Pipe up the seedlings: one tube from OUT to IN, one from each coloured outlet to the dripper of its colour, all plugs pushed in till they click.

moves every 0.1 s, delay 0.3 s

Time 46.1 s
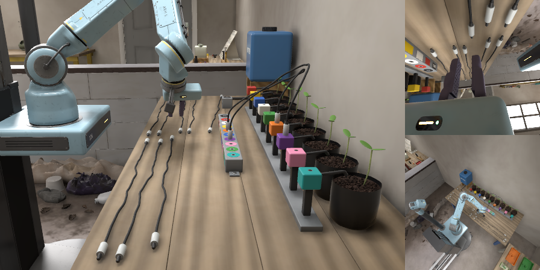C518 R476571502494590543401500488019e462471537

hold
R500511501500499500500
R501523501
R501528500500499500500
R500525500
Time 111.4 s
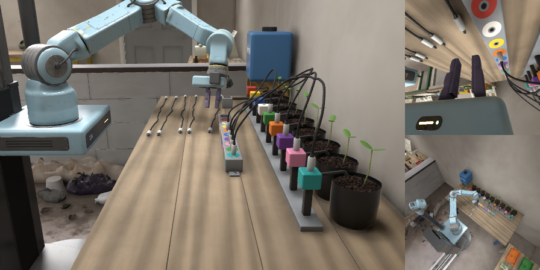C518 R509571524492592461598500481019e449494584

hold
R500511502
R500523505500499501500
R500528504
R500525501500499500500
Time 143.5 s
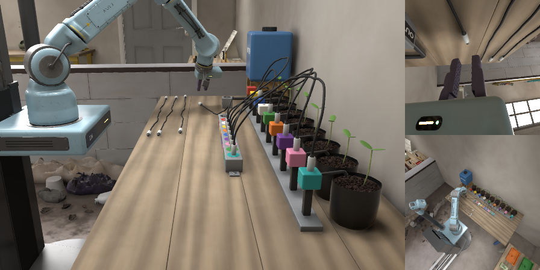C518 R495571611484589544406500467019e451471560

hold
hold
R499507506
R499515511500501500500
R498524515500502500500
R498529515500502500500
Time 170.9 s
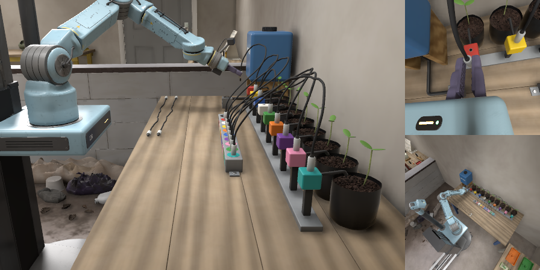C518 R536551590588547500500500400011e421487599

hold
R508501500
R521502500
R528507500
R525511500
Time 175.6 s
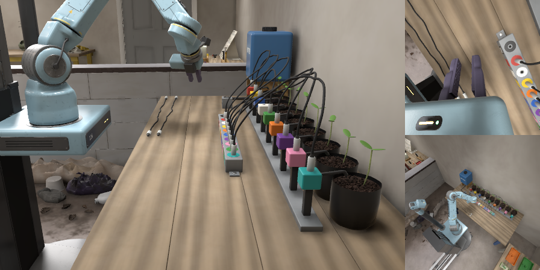C518 R493552546513588546596500473019e434455558

R471517467472491505500
R474521471471493504500e492531548
R476525474470495503500
R480528478469496502500
R482528480471497502500
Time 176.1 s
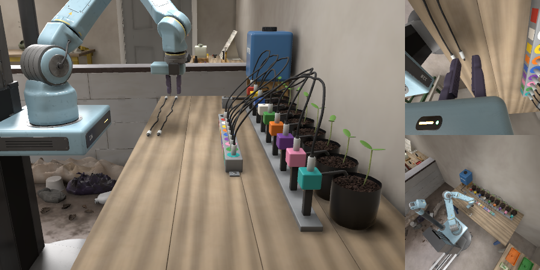C518 R477560529500600500600500492019e429463576

R485526482476498501500
R488522486482499501500
R493512492490500500500
hold
R500500499
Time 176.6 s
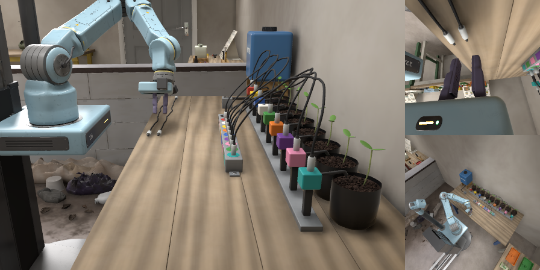C518 R467574519498590456600500497019e426489598

hold
R501503501e501506502
R501513503
R502523505500499501500
R502527504
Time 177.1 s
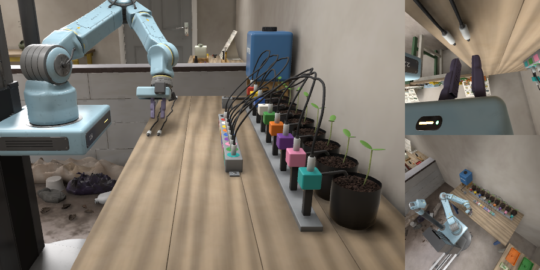C518 R467576519499588453600500496019e426492600

R501525502500499500500
R500516500
R500507500
R500502500
hold
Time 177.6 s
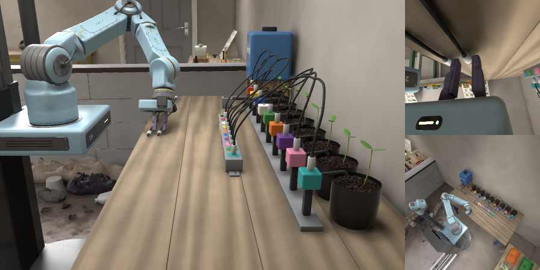C518 R468587520499588453600500498019e430498600

hold
R500500500500500500481
hold
hold
hold
hold
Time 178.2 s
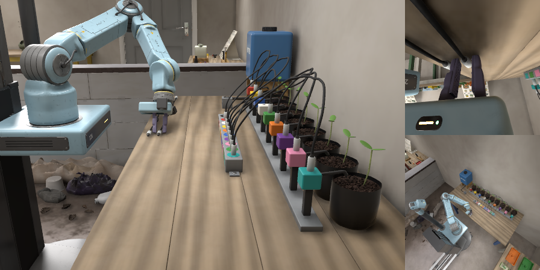C518 R468588520499588453600500498013e430498600

hold
hold
hold
R500488500502502500500
R500476500505505500500e496479493
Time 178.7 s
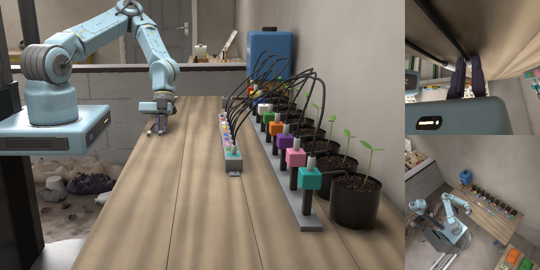C518 R468588520499588453600500498011e430498600

R502473501511511498500e503468482
R505476502516516497500e512462471
R510480503519519496500
R515484506519519495500
R518488508518519494500
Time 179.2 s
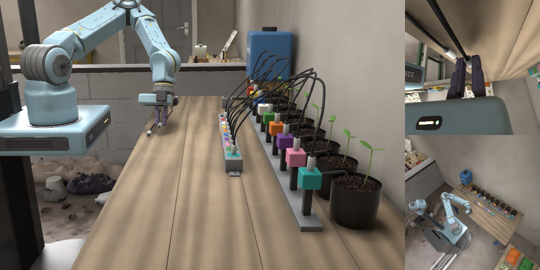C518 R468579521496593464599499486011e432486593

R519491508518518493500
R520492509518519491500
R520493509516519489500
R521494509515519488500e504484475
R521494508515519487500e503486477
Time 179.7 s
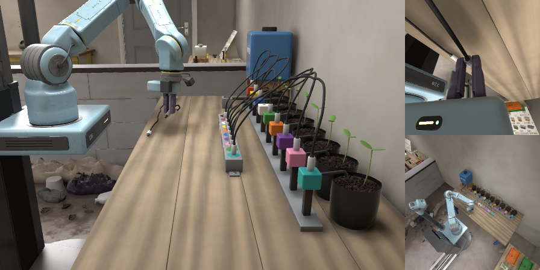C518 R477571524499600499588500453011e439470574

R521494509514519486500e501487479
R520493509513518485500e500488483
R520494509512518484500e499492489
R520494509511519483500e499496495
R519494509509519483500e498500502
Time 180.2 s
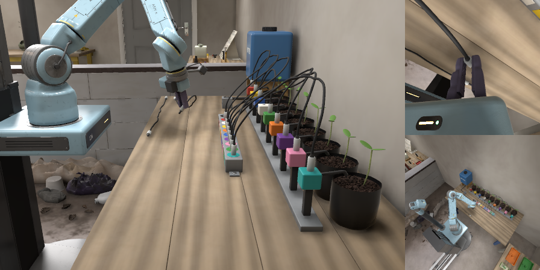C518 R488568529526594522566500425011e440462563

R519493509508519483500e498504509
R520494508507518482500
R520496509505519481500
R518500510503519481500e496530542
R515504512502518481500e493545556
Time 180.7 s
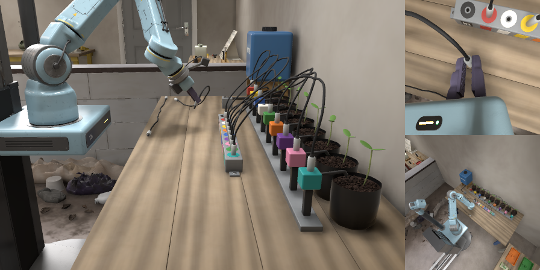C518 R499564534561576523535501406011e439462565

R511508513501515483500e491548554
R507512512500512486500
R503510508499508492500
R501505503499503497500
hold
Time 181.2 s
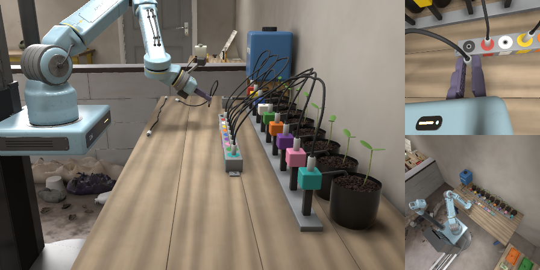C518 R507565540586551504505501400011e436482588

hold
R499500500
hold
hold
hold
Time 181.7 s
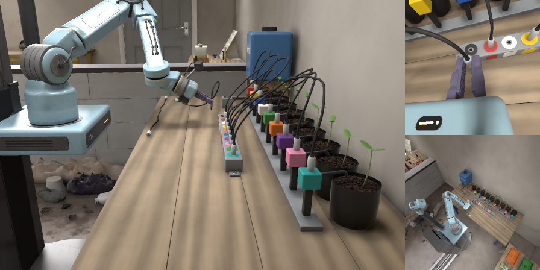C518 R508567541588547500500500400011e435485590

hold
hold
hold
hold
hold
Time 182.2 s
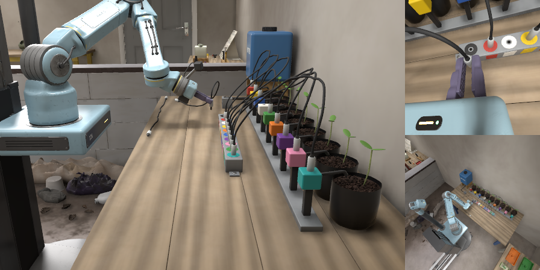C518 R507567541588547500500500400011e435485590

hold
R514501500
R526503501
R528507501
R523510501
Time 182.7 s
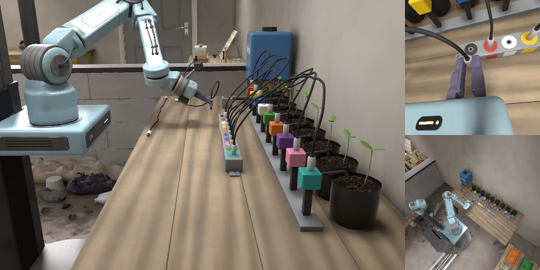C518 R508567541588547500500500400011e436485590

R514510500
R505508500
R500507500
R499508500
R499509500
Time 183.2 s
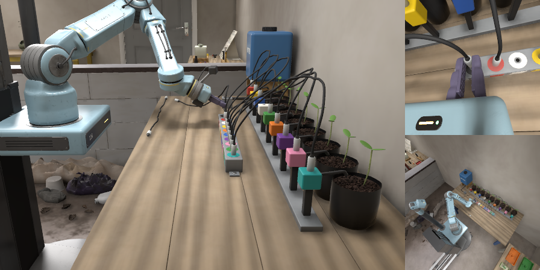C518 R520571542588547500500500400011e441491589

R499511500
R500515501
R500517501
R500515501
hold
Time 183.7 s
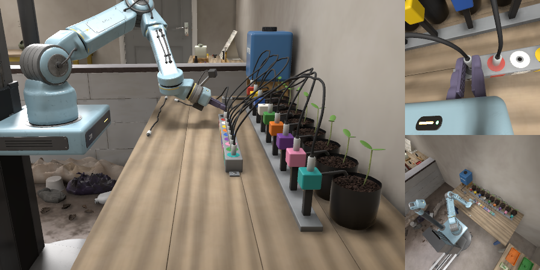C518 R519573542590544500500501400011e443495590

hold
hold
R500506500
R500500499
R500491499
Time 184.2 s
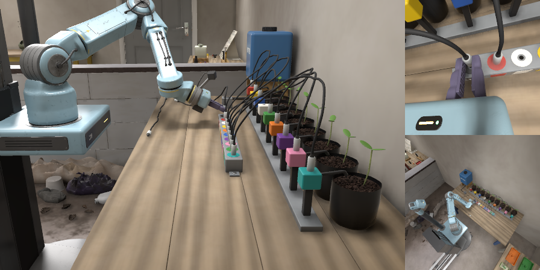C518 R519574542590544500500501400011e443496591

R498482499
R487480500
R475485501
R472492500
R477499500
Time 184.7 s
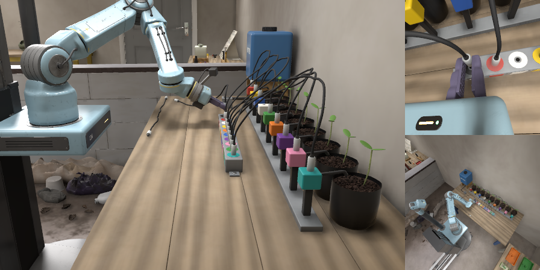C518 R519570541588547500500500400011e439488589

R487502500
hold
hold
hold
hold
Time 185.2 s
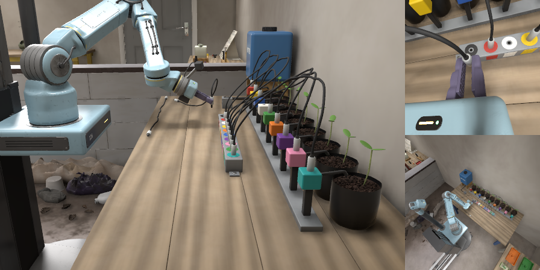C518 R507567541588547500500500400011e435485591

hold
hold
hold
hold
hold
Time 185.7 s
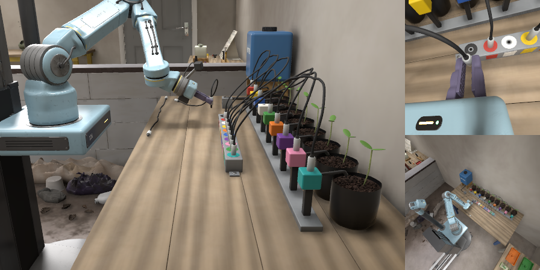C518 R507567541588547500500500400011e435485591

hold
hold
R513503500
R526507501
R528512501
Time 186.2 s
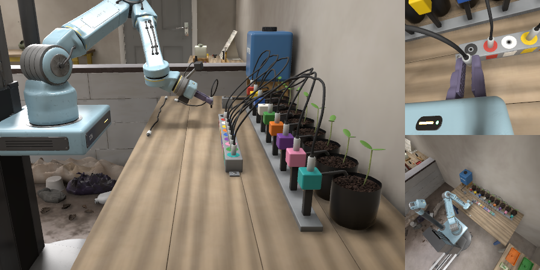C518 R507567541588547500500500400011e435485591

R522514501
R512510501
R504506500
hold
hold
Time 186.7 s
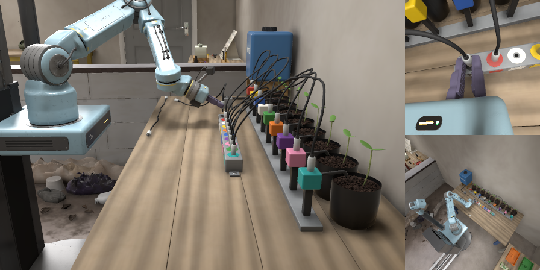C518 R519572542588547500500500400011e441492590

hold
hold
R500501500
R500502500
R500503500
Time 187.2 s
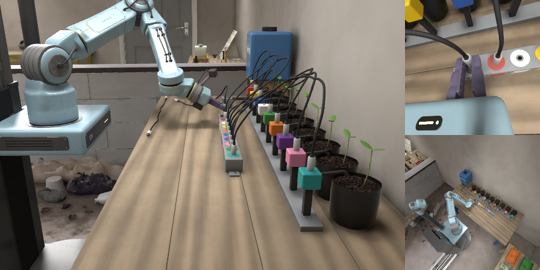C518 R519573542588547500500500400011e442493590

R500503500
R500503500
R500502500
R500502500
R500502499
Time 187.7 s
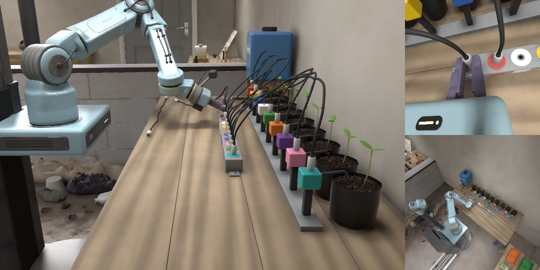C518 R519574542588547500500500400011e442494590

R500503499
R500503499
R500503499
R500503499
hold
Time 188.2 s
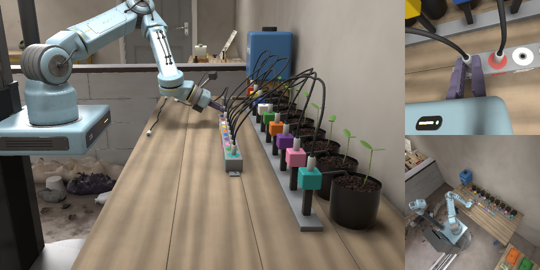C518 R519575542588547500500500400011e442495591

hold
R500500500500500500500
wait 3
R500500500500500500514
R500500499500500500505
hold
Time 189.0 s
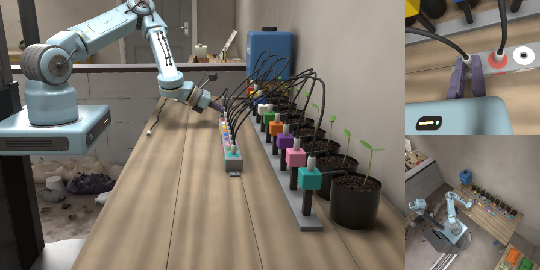C518 R519576542589547500500500400011e443495591

R500499499
R500496500
R500495500
hold
R500499500
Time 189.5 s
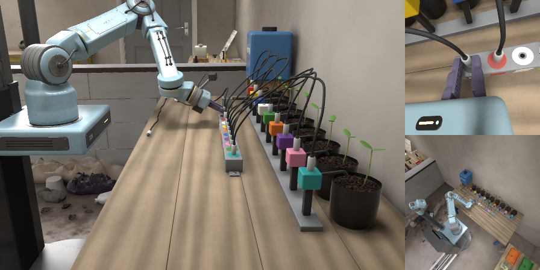C518 R519575542588547500500500400016e443495590

R500500500499500500484
hold
hold
hold
hold
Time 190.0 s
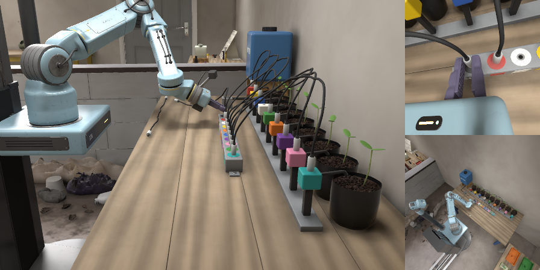C518 R519574542589547500500500400012e442494590

hold
hold
R500503499
R500506499
R500508499500501501500
R500509499
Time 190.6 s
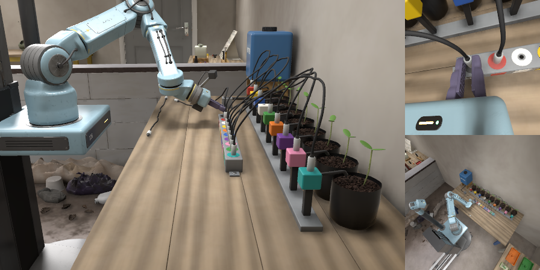C518 R519574542589546500500500400011e442494590

R500508499
R500507499
hold
hold
R500503499
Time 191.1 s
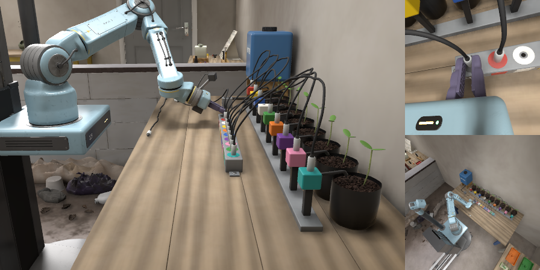C518 R519576542589546500500500400011e443496591

R500499499
hold
hold
R499499498500500500514
R499499498500500500508
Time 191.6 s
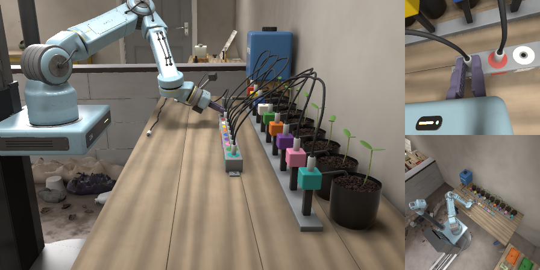C518 R519576542588547500500500400011e442495591

hold
hold
R498498501
R488491500500500501500
R477484500500502502500
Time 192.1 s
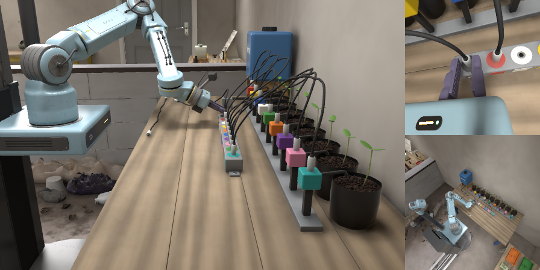C518 R519576541588547500500500400019e443495590

R474484508500506508500e468472507
R475487519501509514500e458464506
R477489525501510516500e458459498
R480493530502511516500
R484497533503511516500
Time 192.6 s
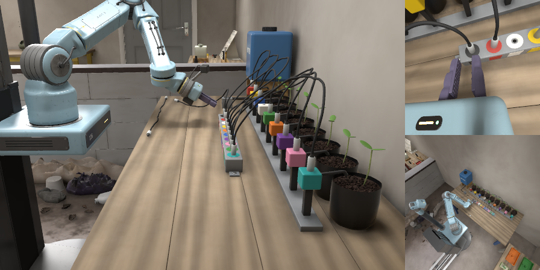C518 R508569545582557494493500400019e430483592

R485498536503511517500
R484498537504512517500
R483498540505512518500
R482497542507513519500
R480497546509515521500
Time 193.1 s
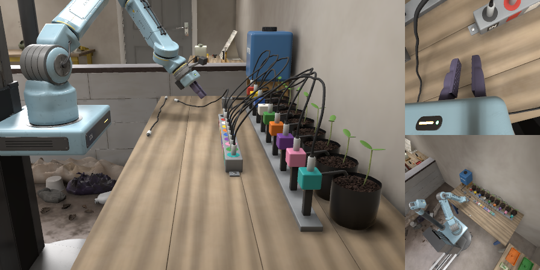C518 R498567563559579483472500404019e418464584

R478497550511516522500
R478497552512516521500
R477497553514516521500
R477498554515516521500e518507495
R478499554517517520500e518510498
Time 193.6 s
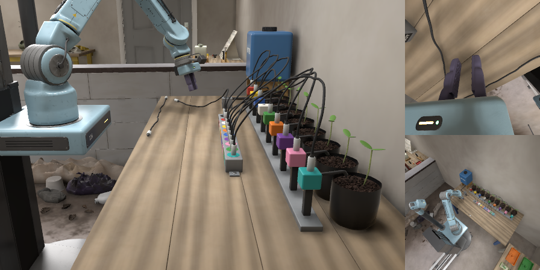C518 R487565588522597487448500415019e425457570

R478502554518517519500e518511499
R479509552519517518500
R480519549519516517500
R483526541518514514500
R487527533515512510500
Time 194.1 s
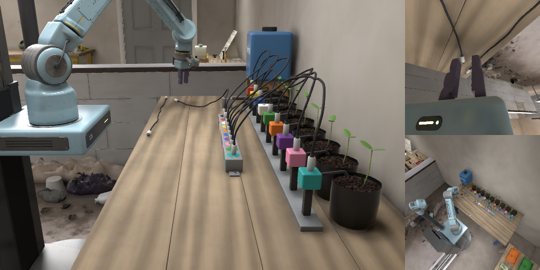C518 R475565617486598516425500434019e434462569

R492520521509508506500
R497511509504504502500
hold
hold
hold
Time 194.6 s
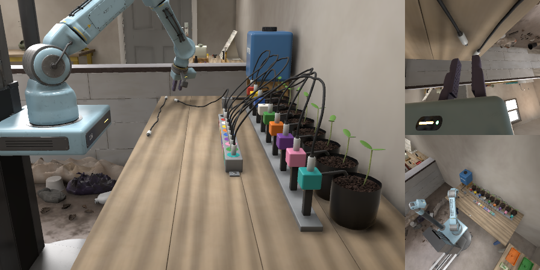C518 R468575632475589539415500447019e444471569

hold
hold
R500501500
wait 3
R500511504500498501500
R500521508500496501500
R501527507500496500500e509521511
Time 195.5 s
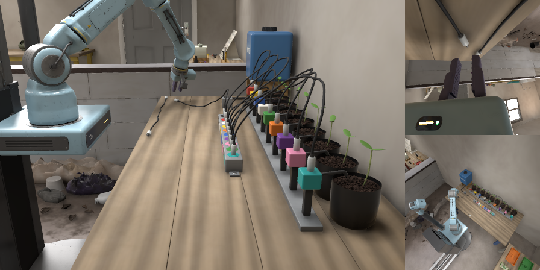C518 R468575632476589540415500448019e445471569

R500525503500496499500e508518509
R500517500e507512504
R501508500e504505501
R500502500e501502500
hold
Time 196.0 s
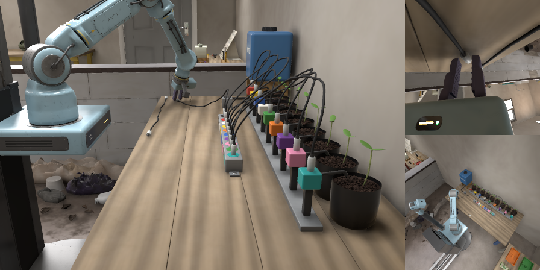C518 R468587634473589538418500442019e449480573

hold
R500500500500500500480
hold
hold
hold
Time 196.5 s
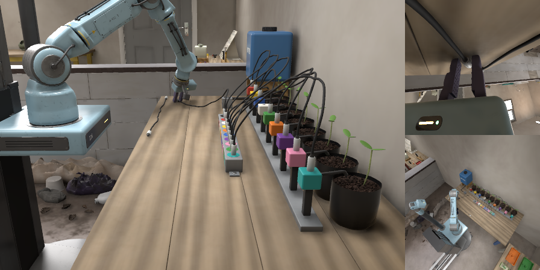C518 R469588634473589538418500442019e450481573

hold
hold
hold
hold
hold
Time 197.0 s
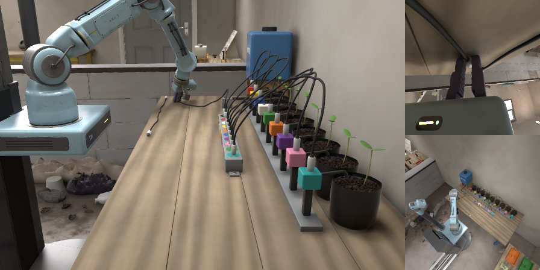C518 R469588634473589538418500442011e450481573

hold
R500499500
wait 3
R500487500498499499500
R501474499494498496500
R503471498487495490500
R507475496481493486500
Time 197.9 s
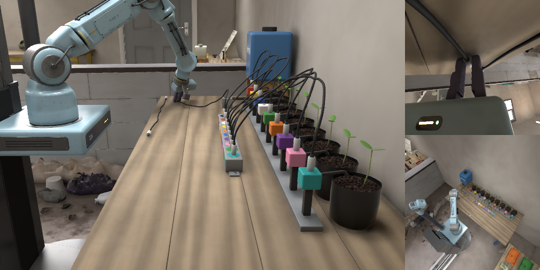C518 R469586634473589537419500442011e448479573

R514479493479491483500e458493529
R520482489479490482500e463499527
R523487488480490482500
R525490487481489481500
R526492486482488480500
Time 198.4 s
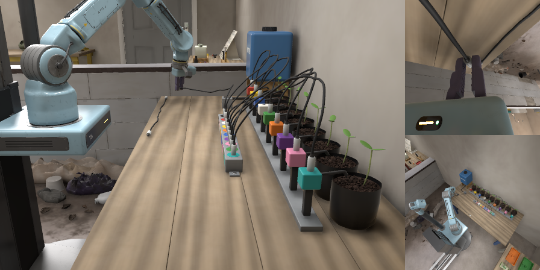C518 R474572631495600505427500432011e429472585

R527492486483487480500
R528492485484486480500
R529491485485485479500
R529491485487484479500
R530490485489483479500
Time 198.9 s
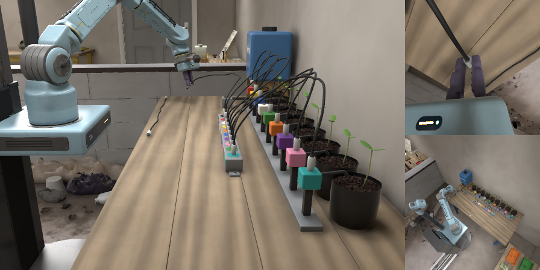C518 R488567624533592478444500417011e417476594

R531490483491482479500e475514518
R530491483492481479500e474520520
R528494484494481481500e477526521
R525498484496482483500e478537524
R520505483497483485500
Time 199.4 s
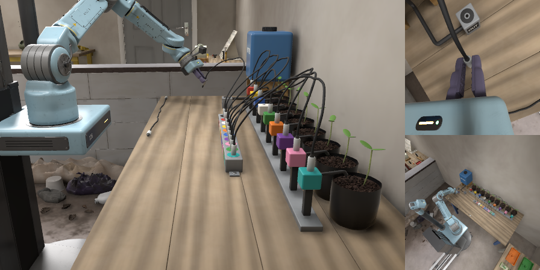C518 R503563616568570478468501405011e408480601

R513512482498485488500
R507511486499489492500
R503505494500495496500
hold
hold
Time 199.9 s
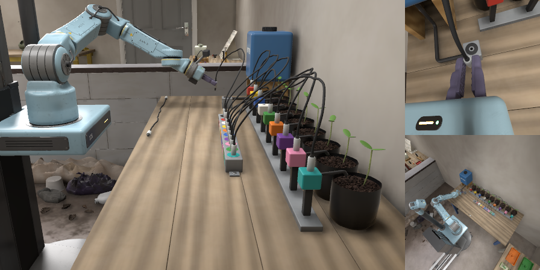C518 R513565607588548499499500400011e395507615

hold
hold
R513501501
R525503502
R528509502
R522512502
